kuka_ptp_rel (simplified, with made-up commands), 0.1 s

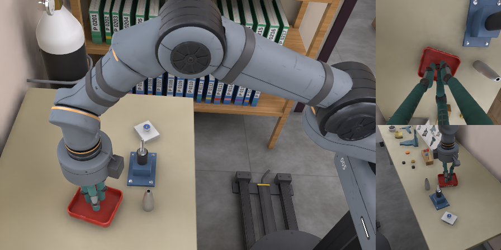R joints 16 -17 61 81 -12 44 -145, 650 -36 29, 0 0 -100, -72 -70 0, 17. Torso joints 722. Camera 511 371 781, -7 -65 -76, -100 0 10

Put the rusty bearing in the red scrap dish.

PTP_REL {A1 -0.01, A2 -0.02, A3 0.30, A4 -0.02, A5 0.09, A6 -0.33, A7 0.12}
GRIP(0.0)
